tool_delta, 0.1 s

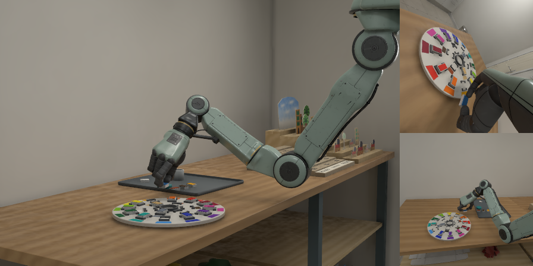R -116 315 1667, -36 92 14, -34 0 -94, 13, tips 23 34 129, 24 77 131, 8 54 76, -13 51 67. Base. Camera 364, 0 10 100, 100 0 0

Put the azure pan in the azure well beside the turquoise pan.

R521550493497500494487t500505497i500494497m500500500r500500500 B500500500
